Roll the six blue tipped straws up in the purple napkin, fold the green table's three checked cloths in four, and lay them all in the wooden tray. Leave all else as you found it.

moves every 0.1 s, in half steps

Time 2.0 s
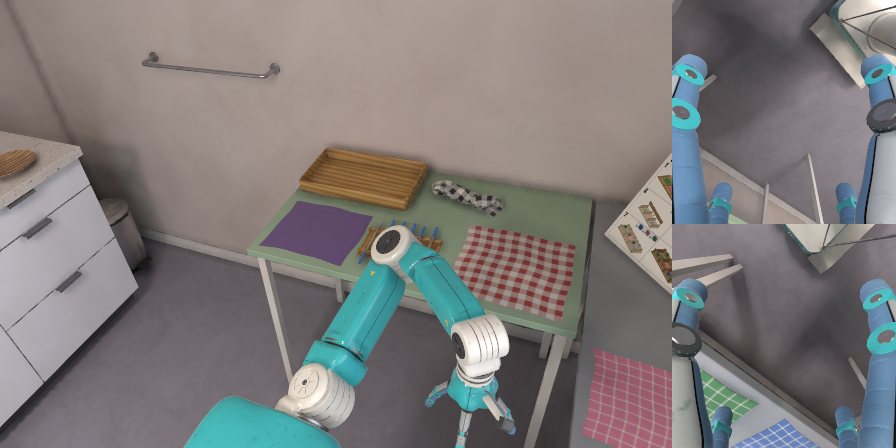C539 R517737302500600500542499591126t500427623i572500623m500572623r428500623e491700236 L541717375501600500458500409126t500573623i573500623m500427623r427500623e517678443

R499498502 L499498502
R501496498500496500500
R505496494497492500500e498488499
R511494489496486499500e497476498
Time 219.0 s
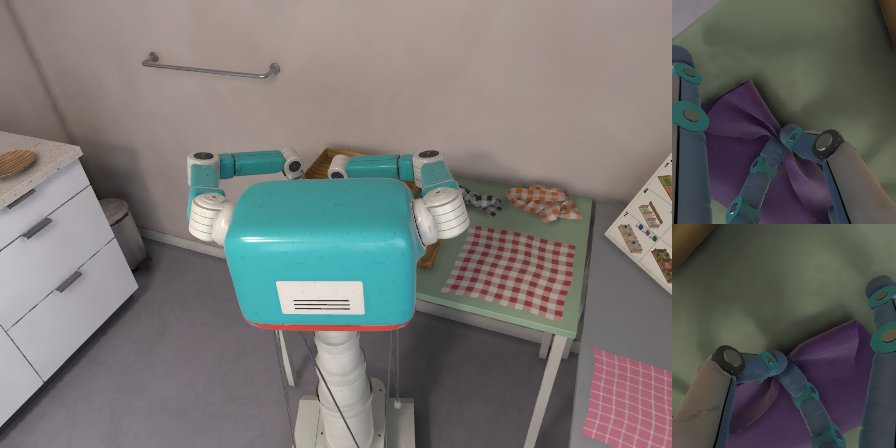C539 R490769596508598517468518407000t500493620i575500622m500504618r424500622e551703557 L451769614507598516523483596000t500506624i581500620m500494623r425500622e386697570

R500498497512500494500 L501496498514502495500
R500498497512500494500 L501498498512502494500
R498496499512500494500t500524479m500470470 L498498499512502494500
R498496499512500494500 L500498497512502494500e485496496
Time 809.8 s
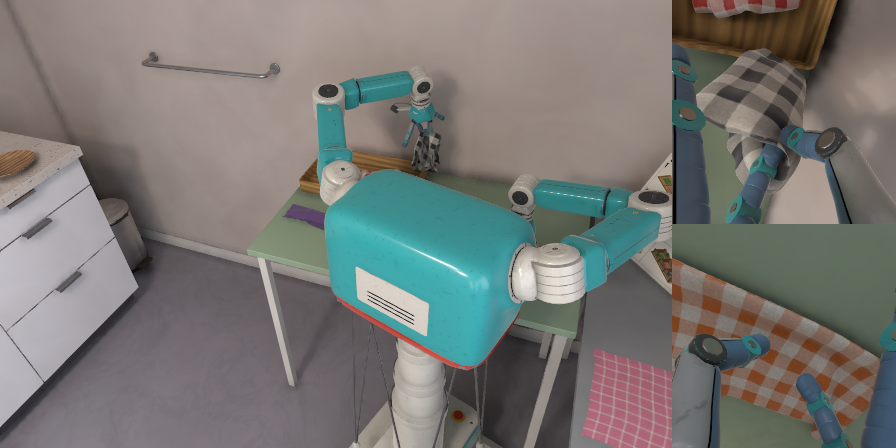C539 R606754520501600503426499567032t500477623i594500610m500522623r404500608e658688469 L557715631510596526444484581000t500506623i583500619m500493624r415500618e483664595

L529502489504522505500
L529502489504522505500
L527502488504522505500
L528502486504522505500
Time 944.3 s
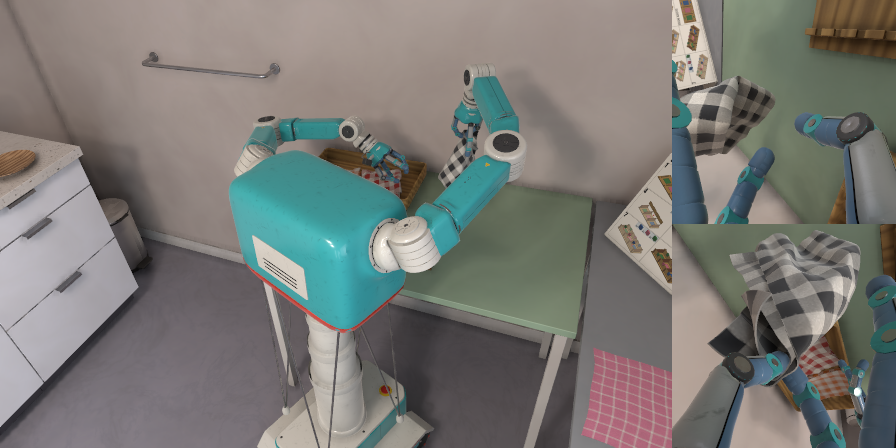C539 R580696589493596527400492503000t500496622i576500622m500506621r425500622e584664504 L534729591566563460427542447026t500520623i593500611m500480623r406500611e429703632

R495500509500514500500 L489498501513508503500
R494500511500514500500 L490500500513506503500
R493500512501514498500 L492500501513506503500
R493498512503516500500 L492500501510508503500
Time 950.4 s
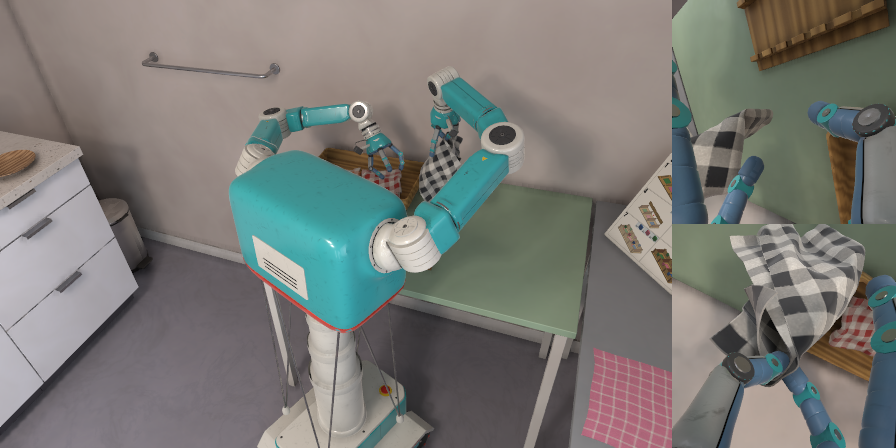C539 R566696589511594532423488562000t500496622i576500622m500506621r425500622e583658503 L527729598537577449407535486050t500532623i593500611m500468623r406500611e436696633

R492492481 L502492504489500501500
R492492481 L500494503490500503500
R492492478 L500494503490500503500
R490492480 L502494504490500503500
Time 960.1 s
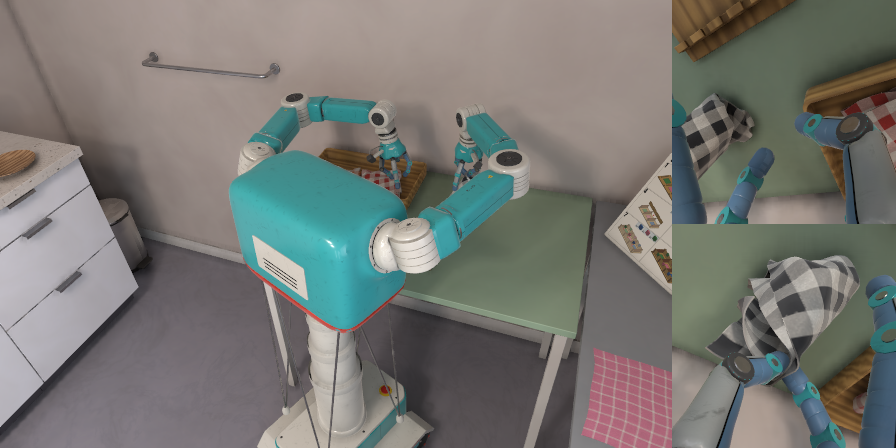C539 R584728584505599516424494564000t500496622i576500622m500506621r425500622e588676503 L533732596520598491402520508026t500520623i595500609m500480623r410500614e455684629

R510528467494500501500 L518500493502500504500
R512526469493500502500 L518500493
R510526470 L517502491500500503500
R508524471496500502500e515504481 L515502494
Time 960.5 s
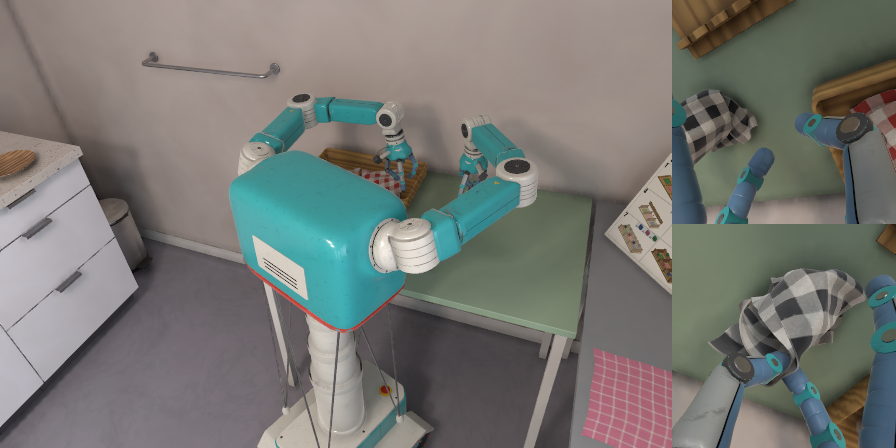C539 R587735577504599512424495564000t500496622i576500622m500506621r425500622e592679499 L537733594517598491402518508026t500520623i595500609m500480623r410500614e461684627

R507520475496500502500e511504483 L512500494503500502500
R504508485 L508498496
L502496497
hold
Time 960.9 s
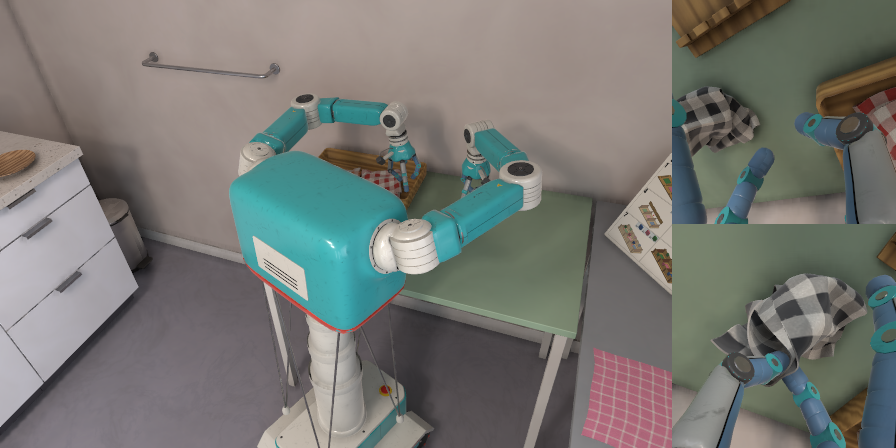C539 R588737574503599511424495564000t500496622i576500622m500506621r425500622e593680496 L539733594516598493402517508026t500520623i595500609m500480623r410500614e463684626

hold
R501502496 L502498497
R503506490498500499500 L505498496
R502506491
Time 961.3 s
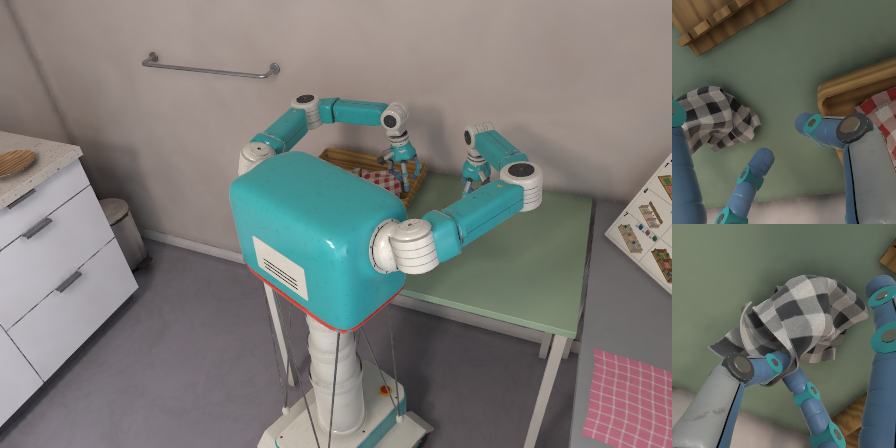C539 R588738574503599510424496564000t500496622i576500622m500506621r425500622e594680496 L539733594516598493402517508026t500520623i595500609m500480623r410500614e464684626

hold
hold
hold
R500496497
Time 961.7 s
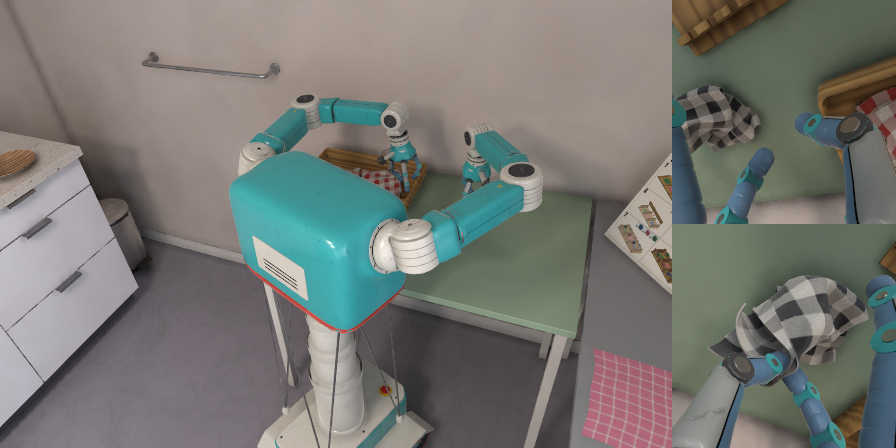C539 R588738573503599510424496564000t500496622i576500622m500506621r425500622e594680496 L539733594516598493402517508026t500520623i595500609m500480623r410500614e464684626

hold
R498496499
hold
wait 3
R502502494
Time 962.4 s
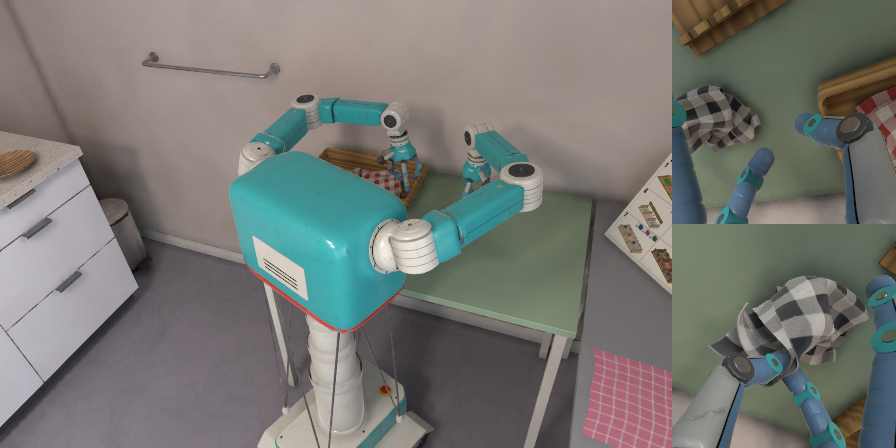C539 R588738573503599510424496564000t500496622i576500622m500506621r425500622e594680496 L539733594516598493402517508026t500520623i595500609m500480623r410500614e464684626

R503508490499500502500
R506512482
R509516479
R511520476497500500500
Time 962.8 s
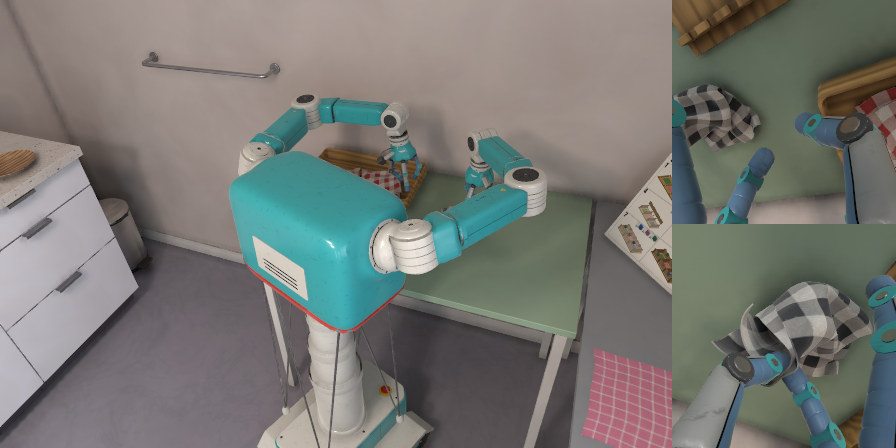C539 R590742569503600509424496564000t500496622i576500622m500506621r425500622e595682493 L539733594516598493402517508026t500520623i595500609m500480623r410500614e464684626

R512524474
R512524474497500500500
R511524473497500500500
R511524473497500500500
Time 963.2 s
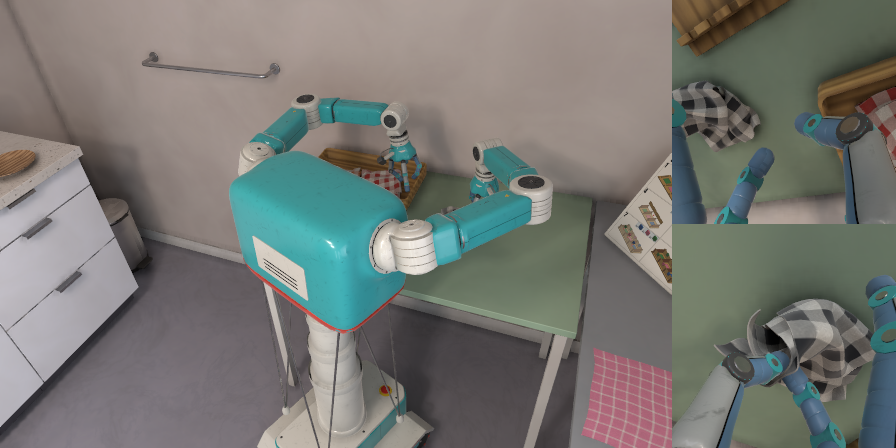C539 R593748564502600507424497564000t500496622i576500622m500506621r425500622e598685489 L539733594516598493402517508026t500520623i595500609m500480623r410500614e464684626

R511524473496500502500
R514524473
R514524473
R511522473497502500500
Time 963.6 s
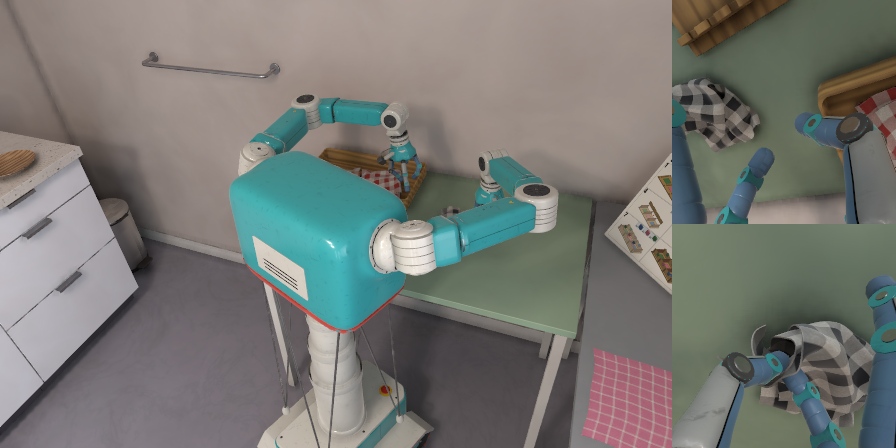C539 R595753559501600505424498565000t500496622i576500622m500506621r425500622e599688484 L539733594516598493402517508026t500520623i595500609m500480623r410500614e464684626

R509522472496504502500
R509524472496504502500
R511524473496504502500e504506488
R510520475497504500500
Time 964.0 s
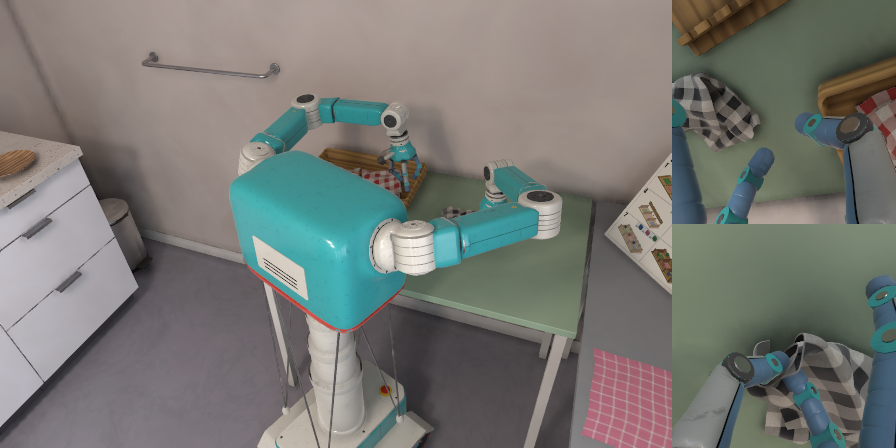C539 R598760552500600502426499567000t500496622i576500622m500506621r425500622e601690481 L540733594516598493402517508026t500520623i595500609m500480623r410500614e464684626

R507518478497504500500
R505514481497502500500
R505508486
hold
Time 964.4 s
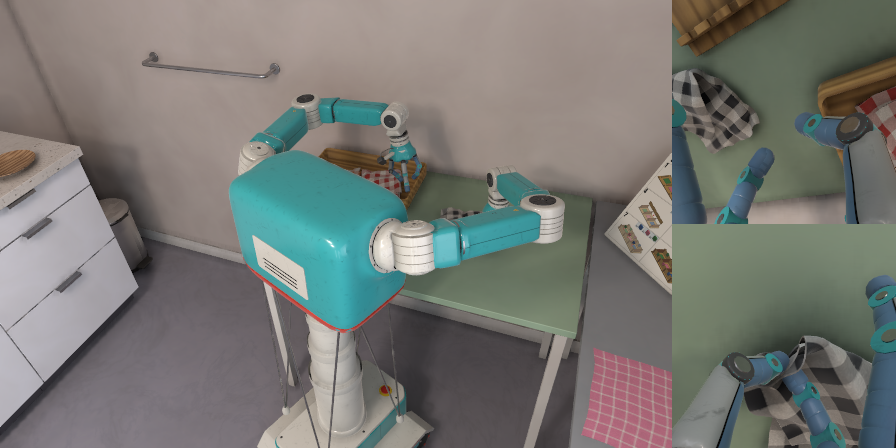C539 R599763549500600500427499568000t500496622i576500622m500506621r425500622e601691478 L539733594516598493402517508026t500520623i595500609m500480623r410500614e464684626

R500500497
R498498499
hold
hold
R498496503 B500500499
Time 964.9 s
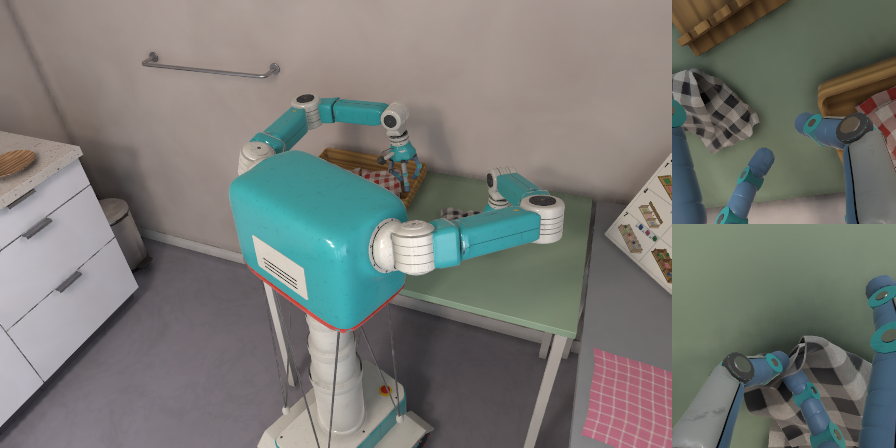C539 R599763549500600500427499568000t500496622i576500622m500506621r425500622e601691478 L539733594516598493402517508026t500520623i595500609m500480623r410500614e464684626

L501496496500502500500 B500500496
R496496505 L504496495 B500500493
R496498505500498500500 L508498493500502500500 B499500489
R497496508 L507498491500502500500 B499500486
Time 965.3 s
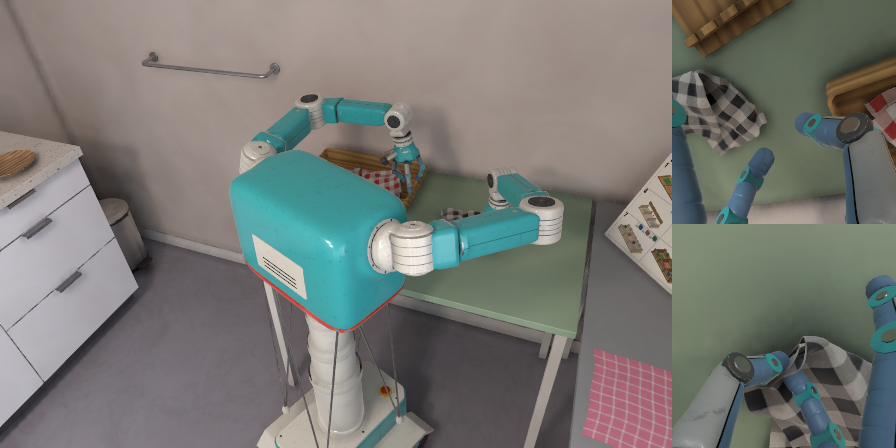C539 R600763548499600500427499569000t500496622i576500622m500506621r425500622e600691477 L542733591516598492402517512026t500520623i595500609m500480623r410500614e467684625

R494496511500498500500 L507496491500502500500 B499499485
R494498518500496500500 L508496493500502500500 B499498483
R493498522500494500500 L506498492500502500500 B499498481
R492496527500494500500 L505498491500502500500 B499497480
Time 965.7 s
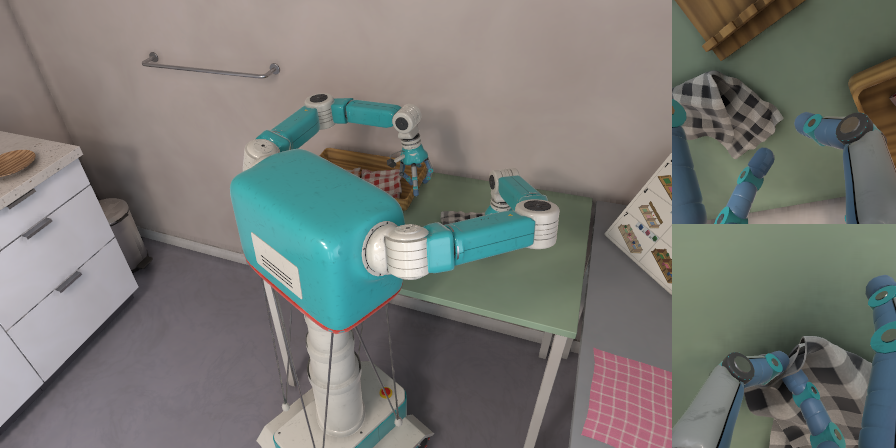C539 R600763546499600500429499570000t500496622i576500622m500506621r425500622e597692475 L548733586515598491403516518026t500520623i595500609m500480623r410500614e474684624

R490496530500494500500 L505498491 B499496479
R488496531500492500500 L505498494500502500500 B499495478
R490496533501492498500 L505496494 B499494477
R489496534501492498500 L503496492 B498493476
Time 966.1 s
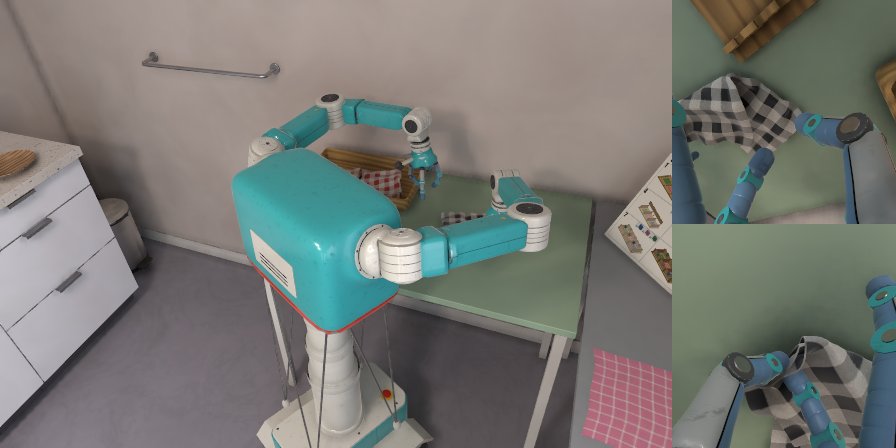C539 R601763545499600500429499571000t500496622i576500622m500506621r425500622e593693474 L554733580514598490405516525026t500520623i595500609m500480623r410500614e483684623

R487498536500492500500 L503496492 B498492475
R486496535500492500500 L502496494 B499491473
R490496533500492500500 L503498492500502500500 B500490474
R491498534500492500500 L502498494 B501490475
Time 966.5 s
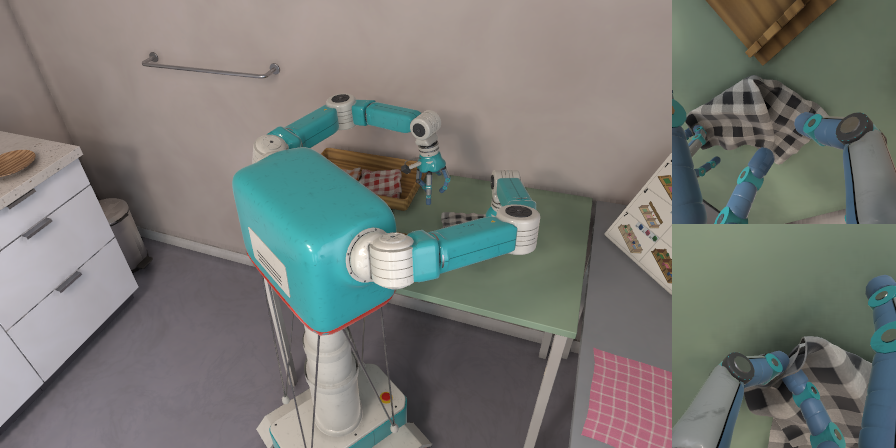C539 R600763544499600500430499571000t500496622i576500622m500506621r425500622e587694474 L558733573513598489407516532026t500520623i595500609m500480623r410500614e491685621

R487498536501492498500 B501489477
R486496537501492498500 L497498500501498498500 B501487480
R486496535500492500500 B501487481
R488496531500492500500 L496496502500498500500 B501486484
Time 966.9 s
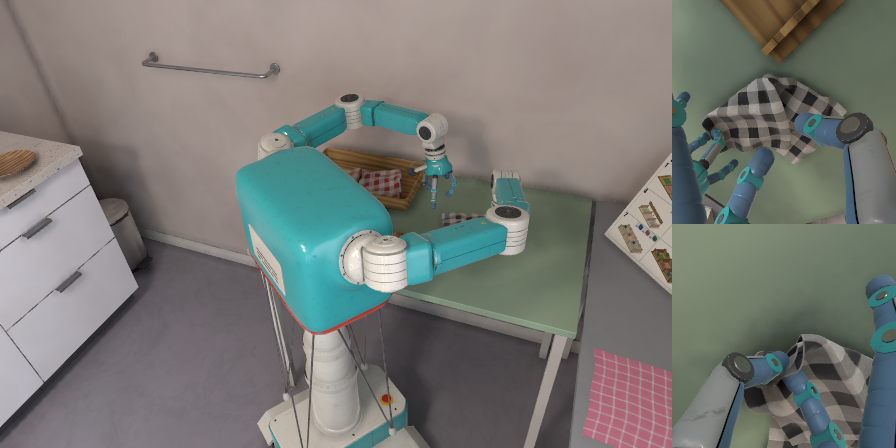C539 R600763545499600500429499571000t500496622i576500622m500506621r425500622e581695476 L562733568513598488409517537026t500520623i595500609m500480623r410500614e498684620

R490496530500492500500 L496496502 B501485486
R490496525500494500500 L493496502500498500500 B501484489
R491498521501494498500 L493498502 B501484491
R492498517 L495498504500496500500 B501483494
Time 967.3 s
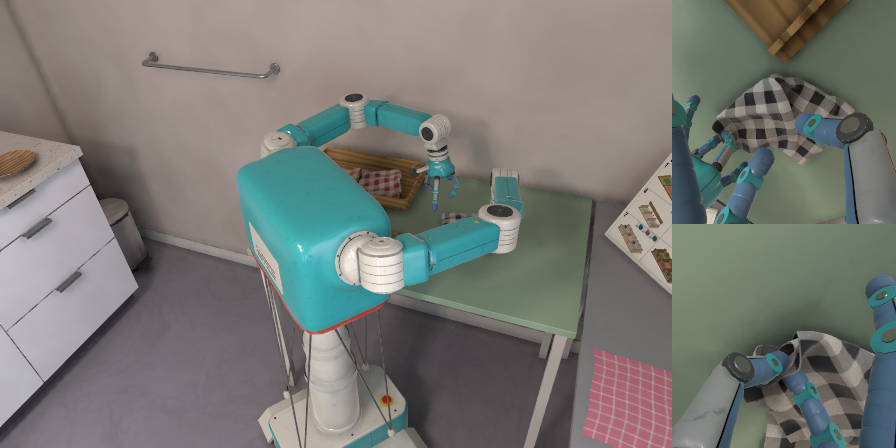C539 R600763546500600500428499570000t500496622i576500622m500506621r425500622e577696478 L563733566513598488409516539026t500520623i595500609m500480623r410500614e502684620

R493496512500496500500 L495498504 B501483496
R494496511 L494496505500498500500
R494496508500498500500 L494496505500498500500
R495496506 L495498504
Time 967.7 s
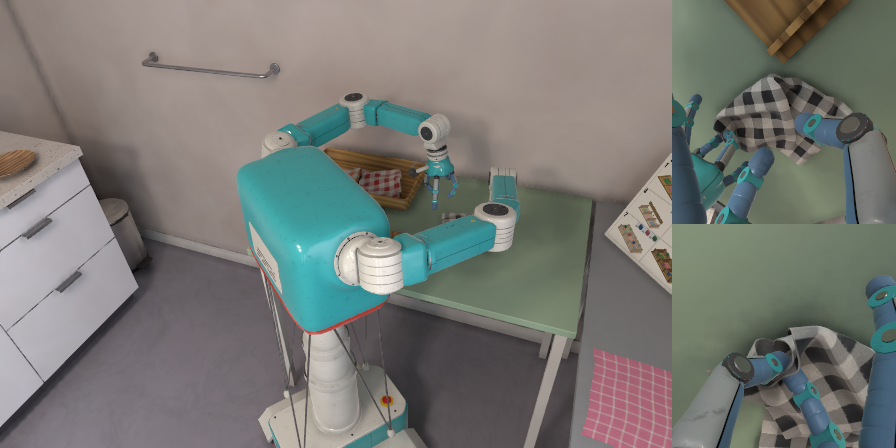C539 R599763548499600500427499569000t500496622i576500622m500506621r425500622e575696480 L563733567513598488409516538026t500520623i595500609m500480623r410500614e502684621

R499498504 L496498502
Re498494506
R497496500 L497498500
hold
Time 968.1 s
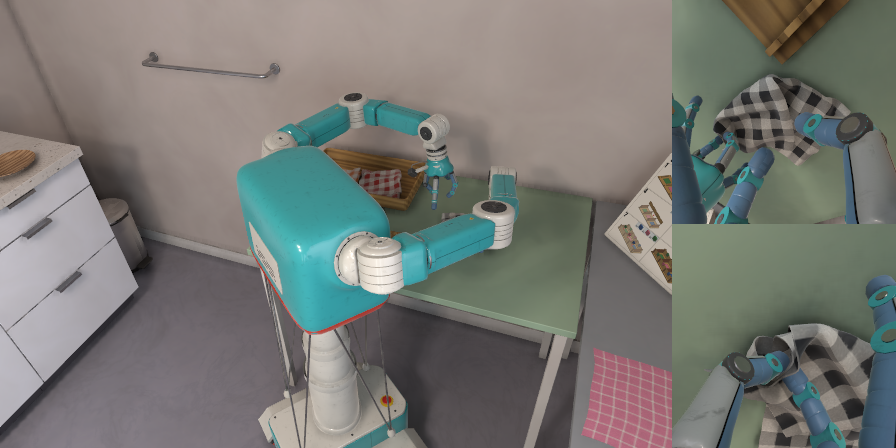C539 R599763549499600500427499569000t500496622i576500622m500506621r425500622e575695482 L563733567513598488409516538026t500520623i595500609m500480623r410500614e501685621

hold
R498498499
hold
R498496499 L500498500t500498499i501500499m500502499r494500495 B500500500
R500496497500496500500 L504500501500498500500t500493497i499500500m500509496r495500496
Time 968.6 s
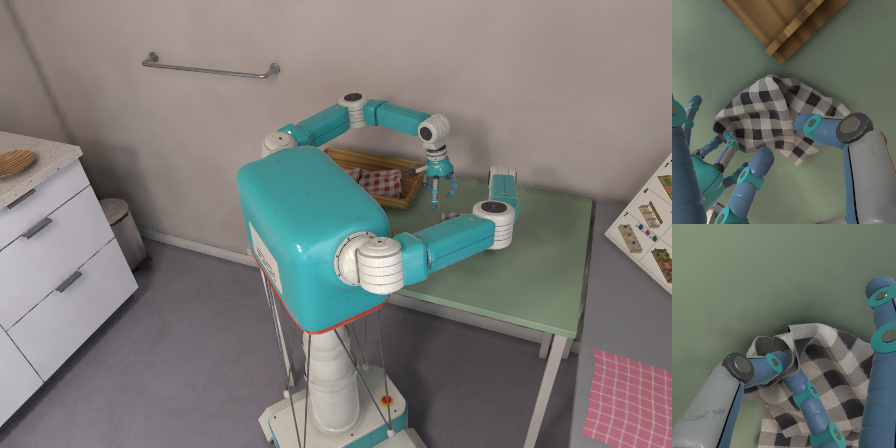C539 R599763549499600500427499569000t500496622i576500622m500506621r425500622e575695481 L563734567513598488409516537026t500520623i595500609m500480623r409500613e501685621

R499496494501492498500 L507502501499494502500t500498499i501500499m500502499r495500495
R498498493503490500500 L513506503499492502500t500495498i500500499m500508497r499500499
R500500490502488501500 L518508503500492503500t500490495i499500501m500514493r502500502
R501498488503486500500 L519508505500490503500t500488494i496500503m500517491r504500503
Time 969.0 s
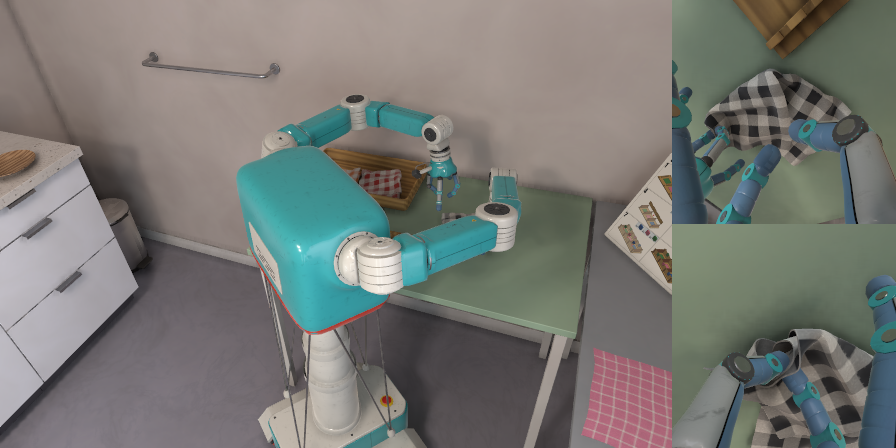C539 R599763547499600501423499564000t500496622i576500622m500506621r425500622e576695479 L565735568512599488407515533013t500514621i593500612m500487620r407500611e503686619

R500498490503486500500 L519508505499488502500t500504502i504500497m500495503r496500497
R501498488503486500500 L521510506499488502500t500510506m500487508
R500498490503486500500 L521510506500490503500m500487507
R501498488503486500500 L522510504500490503500
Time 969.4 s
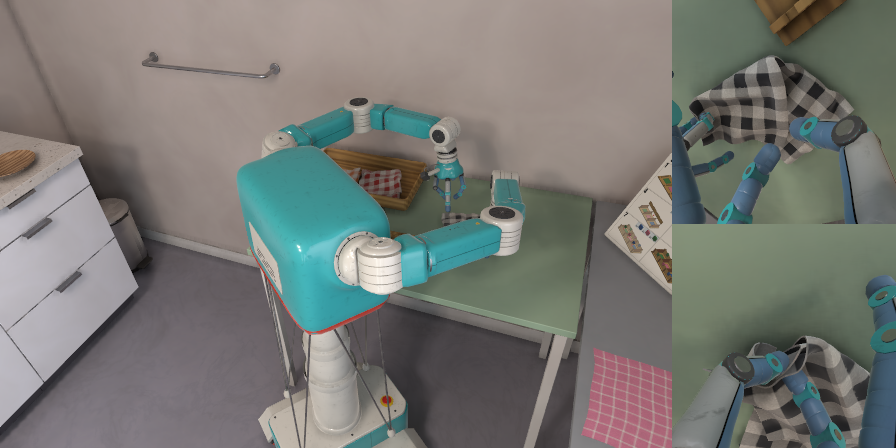C539 R600763545499600504416498554000t500496622i576500622m500506621r425500622e578696475 L571738569510599489404513524017t500516623i595500610m500485622r405500609e505687616

R500498487502484501500 L522510504499490502500
R499498489502484501500 L521510506499488502500
R500498490503486500500 L521510506498488503500
R501498488503486500500 L522508504499490502500
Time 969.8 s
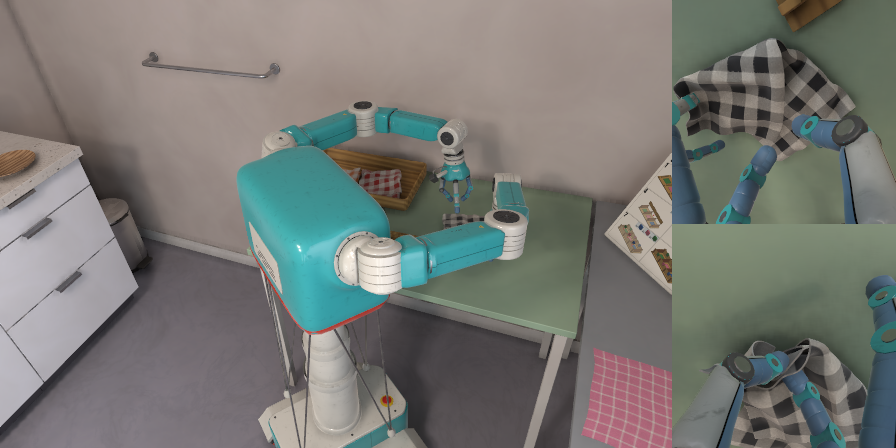C539 R600764543499600505410497544000t500496622i576500622m500506621r425500622e579696472 L576741570509599488402511516021t500517623i596500609m500483623r404500609e508689613

R501498488503484500500 L522510504500490503500
R500498490503484500500 L522510504500488503500
R499498489503486500500 L520514503500490503500
R500498487503486500500 L519516502500490503500
